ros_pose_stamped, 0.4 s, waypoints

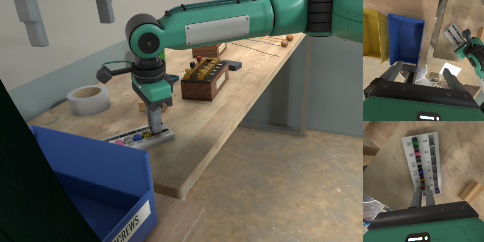R 640 -339 38, 10 -7 -99, 82 -56 13, 11. L 572 -113 315, 0 0 -100, 0 -100 0, 110. Camera 240 201 389, 46 -76 -46, -88 -47 -10
right_pose: {position: {x: 0.6398, y: -0.3386, z: 0.0380}, orientation: {x: 0.883, y: 0.466, z: 0.028, w: 0.056}}
right_gripper: {position: 0.0108}
left_pose: {position: {x: 0.5720, y: -0.1127, z: 0.3152}, orientation: {x: -1.000, y: 0.000, z: 0.001, w: 0.001}}
left_gripper: {position: 0.1100}

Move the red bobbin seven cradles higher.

right_pose: {position: {x: 0.6432, y: -0.3405, z: 0.0296}, orientation: {x: 0.885, y: 0.466, z: 0.000, w: 0.002}}
right_gripper: {position: 0.0079}
left_pose: {position: {x: 0.5722, y: -0.1127, z: 0.3150}, orientation: {x: -1.000, y: 0.000, z: 0.001, w: 0.001}}
